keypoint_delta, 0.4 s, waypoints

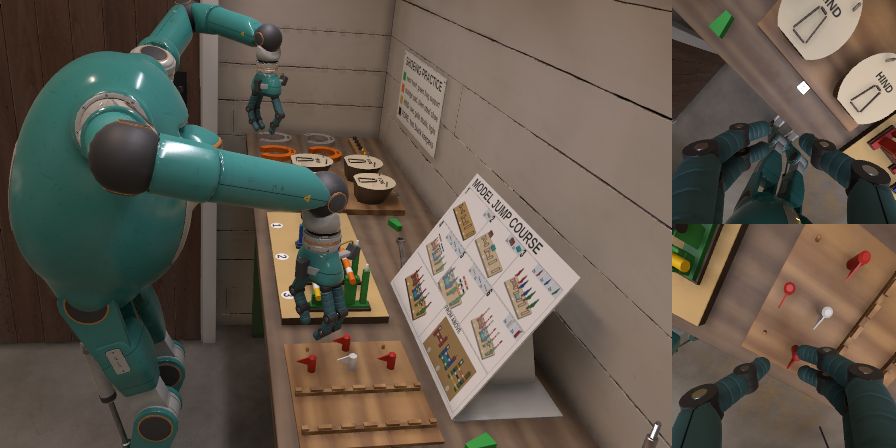R 17 597 877, 1 100 0, 69 0 -73, 26, tips 0 -22 145, 12 21 147, -12 21 147. L -149 496 1647, 1 100 0, 80 -1 -60, 28, tips 0 23 145, 12 -22 146, -12 -22 147. Base. Camera 685, 4 42 90, 100 -9 0

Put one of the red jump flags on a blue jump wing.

R499522481501500507496499491t500500501i500500500m500500500 L500500500504501497497501502t500501500i500500500m500500500 B500500500
